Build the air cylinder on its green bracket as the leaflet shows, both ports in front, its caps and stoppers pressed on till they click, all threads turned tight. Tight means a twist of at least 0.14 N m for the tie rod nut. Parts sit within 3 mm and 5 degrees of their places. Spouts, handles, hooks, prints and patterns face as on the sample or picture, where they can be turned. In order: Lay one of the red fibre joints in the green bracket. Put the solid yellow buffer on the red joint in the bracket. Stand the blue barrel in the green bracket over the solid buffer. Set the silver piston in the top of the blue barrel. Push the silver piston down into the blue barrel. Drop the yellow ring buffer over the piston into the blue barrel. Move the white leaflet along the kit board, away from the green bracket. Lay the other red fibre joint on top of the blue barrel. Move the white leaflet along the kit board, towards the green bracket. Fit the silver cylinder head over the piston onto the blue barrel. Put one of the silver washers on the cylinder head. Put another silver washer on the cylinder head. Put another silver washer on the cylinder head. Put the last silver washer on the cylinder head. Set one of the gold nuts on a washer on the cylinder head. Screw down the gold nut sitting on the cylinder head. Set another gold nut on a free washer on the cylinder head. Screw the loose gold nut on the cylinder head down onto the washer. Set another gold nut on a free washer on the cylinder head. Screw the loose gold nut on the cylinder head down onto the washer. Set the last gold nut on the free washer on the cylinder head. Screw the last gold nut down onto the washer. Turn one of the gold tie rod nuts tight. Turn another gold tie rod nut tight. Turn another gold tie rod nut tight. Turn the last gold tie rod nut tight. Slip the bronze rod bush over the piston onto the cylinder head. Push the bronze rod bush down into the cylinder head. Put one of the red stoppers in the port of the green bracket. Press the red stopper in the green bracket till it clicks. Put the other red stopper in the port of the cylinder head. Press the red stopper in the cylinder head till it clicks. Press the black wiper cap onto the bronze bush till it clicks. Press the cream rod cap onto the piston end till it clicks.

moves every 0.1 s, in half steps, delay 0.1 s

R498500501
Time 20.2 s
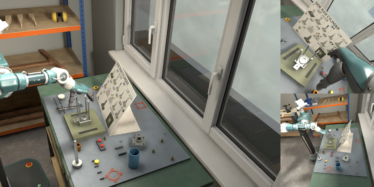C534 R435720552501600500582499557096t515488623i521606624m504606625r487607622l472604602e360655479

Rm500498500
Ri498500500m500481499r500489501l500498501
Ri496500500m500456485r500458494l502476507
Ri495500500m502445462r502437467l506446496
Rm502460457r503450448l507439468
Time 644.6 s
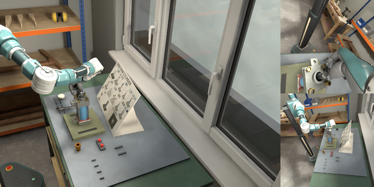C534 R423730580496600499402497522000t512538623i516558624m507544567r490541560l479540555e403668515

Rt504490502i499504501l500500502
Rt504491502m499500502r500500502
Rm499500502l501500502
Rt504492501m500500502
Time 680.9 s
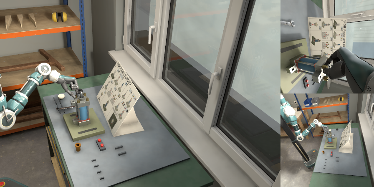C534 R423731578551573454567500574000t514535625i517556624m507545563r490542556l478541551e349721512

hold
hold
R501496504500514500500e523500517
R502496506500530500500e535500532
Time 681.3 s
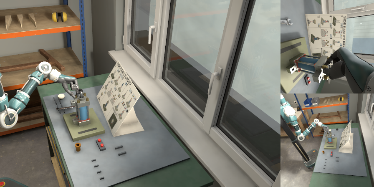C534 R423731578548573451571500570000t514535624i517556624m507545563r490542556l478541551e350722514

R503496508500536500500e540498541
R502496506500534500500e537496540
R501494504499522498500t511544474i507465478
hold
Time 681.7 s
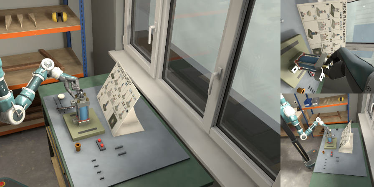C534 R423731578536573442585500553001t513535624i517555624m507545563r490542556l478541551e356721521

hold
hold
R497498499
hold
hold
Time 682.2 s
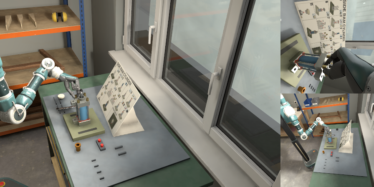C534 R423731578536573442585499552000t513535624i517556624m507545563r490542556l478541551e356721521

hold
R497498499500500500500t512544474i507466479
hold
hold
hold
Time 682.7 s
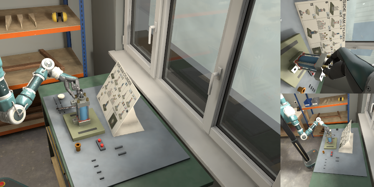C534 R423731578537573442585499553000t513535624i517556624m507545563r490542556l478541551e356721520

R499496503t510533484i505475487
R499494504t503510497i501492497
R499494504498500501500t500499500i500501500
Ri500502500
Rt500500499i500503500
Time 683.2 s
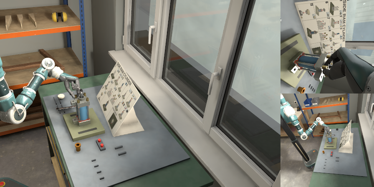C534 R423730578536573441585500553005t513531625i517556624m507545563r490542556l478541551e357721521

R496498499500498500500t500500499i500503500
R496500499500494500500t501496499i500506501m500500502r500499502l500499501
R497500497500488500500i499506501m500499505r500499504l500499504
R496500495500478500500t502498500i499504501m500497506l500499503
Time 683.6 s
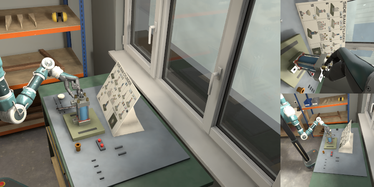C534 R423730578538572442583500555010t513528624i516561625m507545564r490542557l478541552e357721519

R494500496500470500500t501501500m499500505r500499506l501499505
R494498494500464500500i499501500m499501504
R492498494500462500500m500501504r500499505l500500503
R494500494502462499500m500500502r500500502l500500502
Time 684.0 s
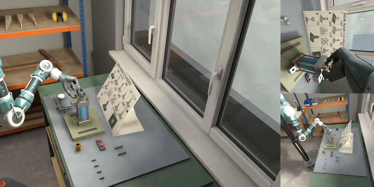C534 R423730578550572452569501572011t515528624i515565625m506544570r490541564l479540557e359719508

R494502494502462499500m500500502r500500502
R494500494500460500500m500500502
R494498496500460500500l501500501
R494500496500462500500
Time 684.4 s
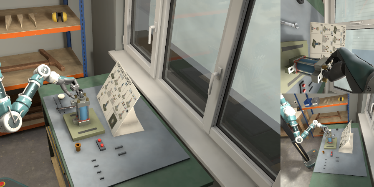C534 R423730578561573468546500589011t515528624i515565625m506544573r490540566l478540559e362713493

R496500495500462500500m500500501
R495500493500460500500
R495500493500460500500
R496500495500462500500
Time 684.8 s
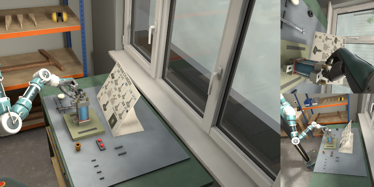C534 R422730577567573486519500598011t515528624i515565625m507544574r490540566l479540559e369702479

R496500495500462500500
R496502495500460500500
R498502494500462500500
R498502494500464500500
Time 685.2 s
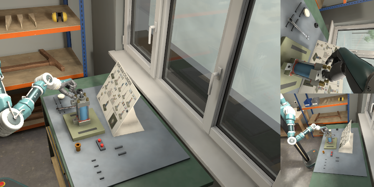C534 R422731577568573506491501600011t515528624i515565625m507544574r490540566l479540559e379687469

R499500496500468500500
R499500496500476500500
R497500499500484500500
R498500501500492500500
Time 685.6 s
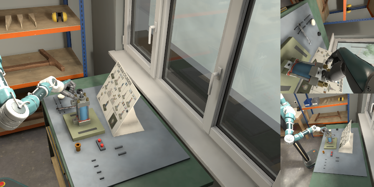C534 R422730577566573520471500596011t515528624i515565625m507544574r490540566l479540559e387675466

R498500501
hold
R498500501500500500500
hold
R499498503
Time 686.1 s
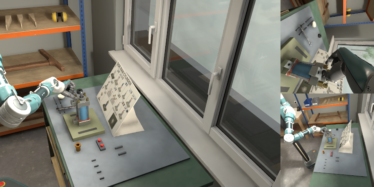C534 R422731577565573521469500595011t515528624i515565625m507544574r490540566l479540559e387674466

R499496504
R499496504
hold
hold
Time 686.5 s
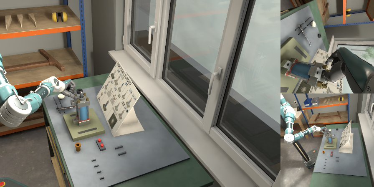C534 R422730577565573521469500595011t515528624i515565625m507544574r490540566l479540559e388674466

Rt500502500i500498500
Rt500505500i500496500
Ri500495500
Rt500504500i500495500
Rt500504500i500495500
Rt500499500i500495500
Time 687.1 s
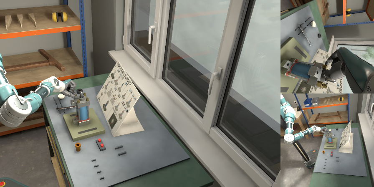C534 R422730577565573521469500595004t515533624i516560626m507544574r490540566l479540559e388674466

Rt500501500i500498500
Rt502517494i503484493m500500498r500500498l500500499
Rt504533485i506470484m500500497r500500497l500500497
Rt506542477i509461475m500500497
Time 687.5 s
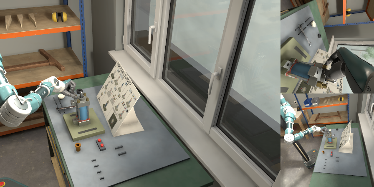C534 R423730577565573521469500595000t515535624i516557625m507544573r490540565l479540558e388674466

Rt506540477m500500497r500500497l500500498
Rt506540477m500500497r500500497l500500498
Rm500500497l501501498
Ri509461475m500500497r500500497l501501498
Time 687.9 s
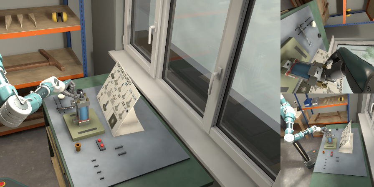C534 R423730577565573521469500595000t515536624i516557625m507544568r491540560l479540554e388674466

hold
Rm500500497r499500497l500500498
hold
R496498501m500500497r500501498l500500498
R494498502
hold
Rm500501498r499501499l500501499
hold
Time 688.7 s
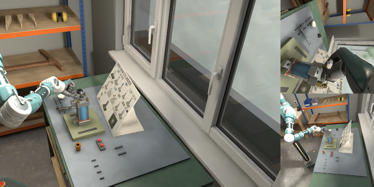C534 R423730577565573521469500595000t515536624i516557625m507545563r490541557l479541551e388674466

hold
R495498504500510500500r500502499
R496498506500522500500
R496498506500528500500
R496496506500528500500
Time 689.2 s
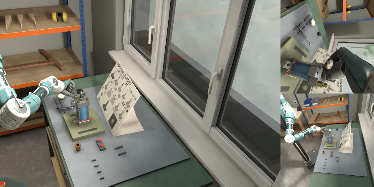C534 R422730577567573515478500598000t514536624i516557625m507545562r490543556l478542551e383682468

R496496508500528500500
R496496508500528500500
R496496506501530497500
R496496506501528497500t509541477i508463476
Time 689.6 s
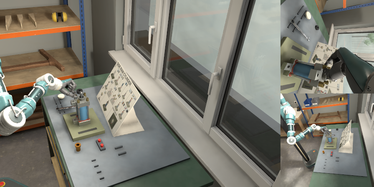C534 R422731577568573502497500600001t513535624i516556625m507545562r490543556l478542551e374695473

R498494505499518498500
R497494503
R496494501500502500500
hold
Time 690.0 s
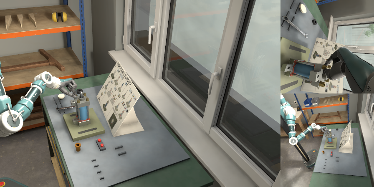C534 R422731578568573495507500600001t513534624i517555624m507545562r490543556l478542551e372699476

Rt510542476i508464477
R496496501499502498500e507498502
R497496503499510498500
R497494503498518501500
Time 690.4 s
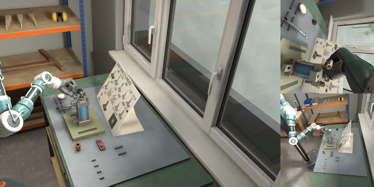C534 R422731578568573495508500600001t513534624i517555624m507545562r490543556l478542551e372700477

R497494503500516500500
Rt511542476i508465478
hold
hold
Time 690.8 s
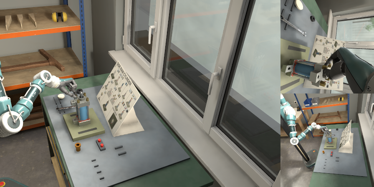C534 R422730578568573489516500599001t513534624i517555624m507545562r490543556l478542551e370703479

R497496503497512499500
R497496503498520501500
R497496503500516500500
hold
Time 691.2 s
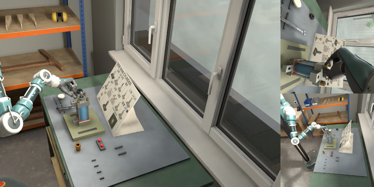C534 R423730578566573483524500597001t513534624i517555624m507545562r490543556l478542551e368706484

hold
R497496503500512500500
R497494503500520500500
R497494503499516498500
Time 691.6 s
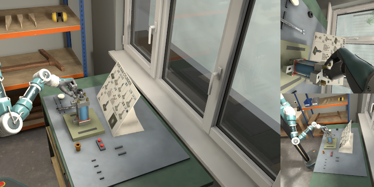C534 R423731578565573480530500596001t513534624i517555624m507545562r490543556l478542551e366709487

R497496503499508498500t512543475i508466479
hold
hold
R497494503500510500500
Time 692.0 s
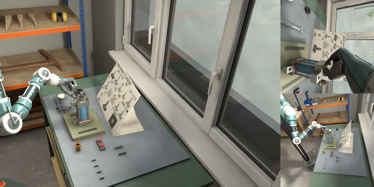C534 R423731578565573477534500594001t514534624i517555624m507545562r490543556l478542551e365710488

R497494503500518500500
hold
hold
hold
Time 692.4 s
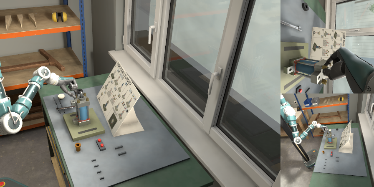C534 R423730578562573472541500591001t514534624i517555624m507545562r490543556l478542551e363712492

R497496503500510500500
R497496503500516500500
R497496503497514499500
hold
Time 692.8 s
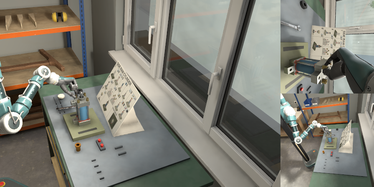C534 R423731578560573468547500588001t513534624i517555624m507545562r490543556l478542551e362714496

R496496501500502500500
Rt513544474i508467480
hold
hold
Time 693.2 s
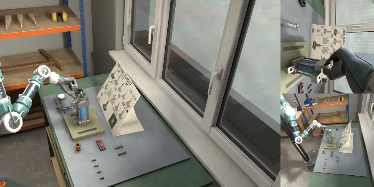C534 R423731578560573467548500588001t514534624i516555624m507545562r490543556l478542551e362715496

R497496503500508500500
R497496503500516500500
hold
hold
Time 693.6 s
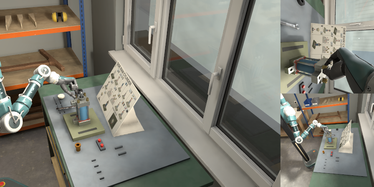C534 R423731578558573464553500585001t514534624i516555624m507545562r490543556l478542551e360716499

hold
R497496503499510498500
R497496503499516498500
R497496503500514500500
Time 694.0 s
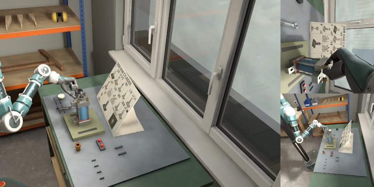C534 R423731578557573461557500583001t514534624i516555624m507545562r490543556l478542551e360717502

Rt514544474i508468481
hold
hold
R497496503500508500500
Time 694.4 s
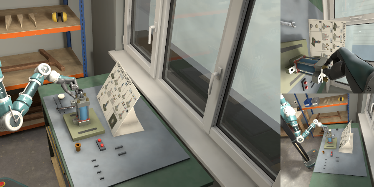C534 R423731578555573459560500580002t514534624i516555624m507545562r490543556l478542551e359718503

R497496503500516500500
R497496503
hold
hold
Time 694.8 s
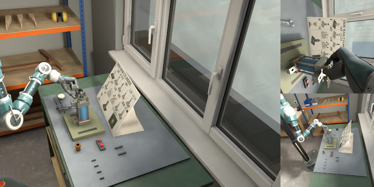C534 R423731578552573456565500576002t514534624i516555624m507545562r490543556l478542551e358719506

R497498499500500500500
hold
hold
hold
R497498499500500500500t514545473i507468482
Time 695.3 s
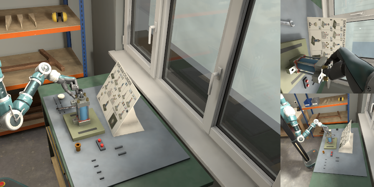C534 R423731578553573456564500577002t514534624i516555624m507545562r490543556l478542551e358719506

hold
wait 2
Rt511533484i505476488
Rt503510497i501493497
Rt500499500i500501500
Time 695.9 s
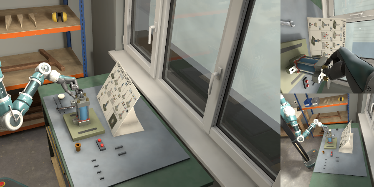C534 R423731578553573457563500577002t514534624i516556625m507545562r490543556l478542551e359718505

Rt500499500i500501500
Rt501499500i500502500
Rt501499500i500502500
Rt501495499i500506500m500500502r500499502l500499501
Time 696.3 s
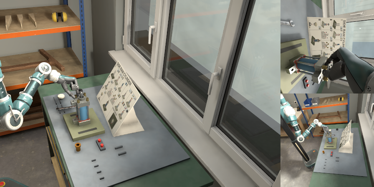C534 R423730578553573456564500577006t514531625i516559625m507545562r490543556l478542551e359718505

Ri499507500m500500504r500498504l500499504
Rt501498500i499505501m500498508r500497505l500499503
Rm500499504r500499506l501499505
Rt500502500m500498505r500500504l500500503
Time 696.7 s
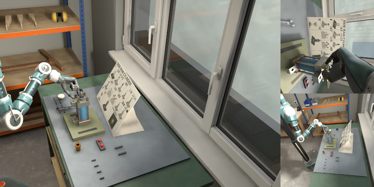C534 R423730578552573456564500577013t515527624i515566626m507544569r490540561l478540555e359719506

Rm499499504r500501503l500500503
Rt500501500r500500502
Rm500500502l500500502
Rm500501502r500499501
Rr500499501
Rl501499501
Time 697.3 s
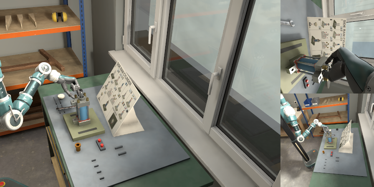C534 R423730578552573456564500577011t515529624i515565626m506543574r490540565l478540559e359719506

R497500499499502498500r500500501
R497500499499504498500
hold
hold
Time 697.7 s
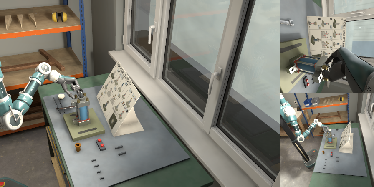C534 R423731578552573455565500576011t515529624i515565626m506543574r490540566l479539560e358719506

hold
R497484499
R496470499
R496460499
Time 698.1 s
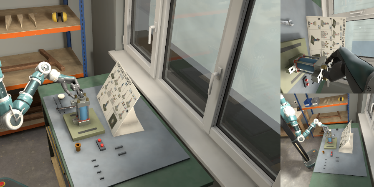C534 R423728578552573455565500576011t515529624i515565626m506543574r490540566l479539560e359719507

R497458499
R499464498
R497474499
R497486499
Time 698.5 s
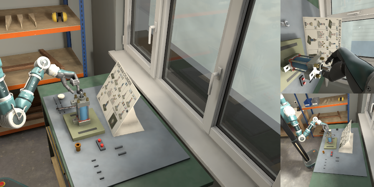C534 R423721578552573455565500576011t515529624i515565626m506543574r490540566l479539560e361719510

hold
R497498499
hold
Re511496496
R496498501e543482483
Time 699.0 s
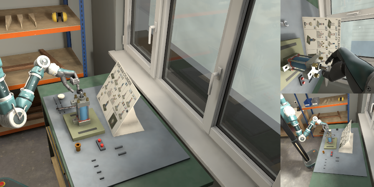C534 R423720578552573455565500576011t515529624i515565626m506543574r490540566l479539560e362719510

Re576466469
Re592452466
Re593446470
R496500499e589442477
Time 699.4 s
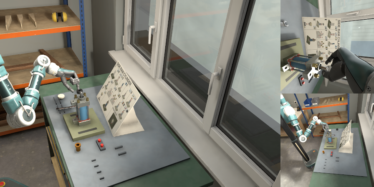C534 R423720578552572455565500576011t515529624i515565626m506543574r490540566l479539560e379710503

Re585438483
Re581434489
Re576430494
Re571428498
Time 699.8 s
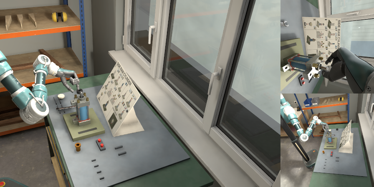C534 R423720578553572455566499576011t515529624i515565626m506543574r490540566l479539560e396697501

R496500499498498501500e565428505
Re558430509
Re553432511
Re545434514
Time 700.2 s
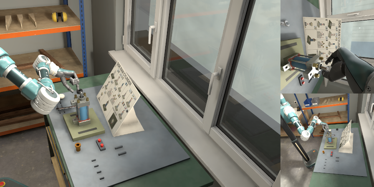C534 R423720578553572455565500576011t515529624i515565626m506543574r490540566l479539560e408683503

Re539438514
Re533442516
Re529448515
Re525450517
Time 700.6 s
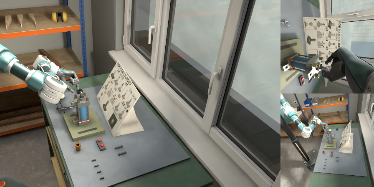C534 R423720578553572455565500576011t515529624i515565626m506543574r490540566l479539560e415671507

Re522454515
Re518458515
R496500499e515462514
Re514462516
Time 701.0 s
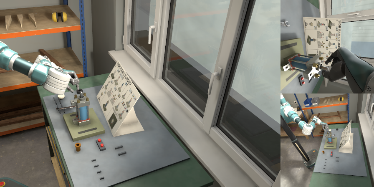C534 R423720578553572455565500576011t515529624i515565626m506543574r490540566l479539560e419663511

Re513464514
R498498501e510470511
Re510468511
Re509468514
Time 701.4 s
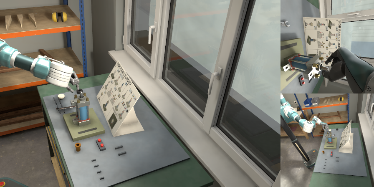C534 R423720578552572455565500576011t515529624i515565626m506543574r490540566l479539560e421657514

Re508472510
hold
hold
hold
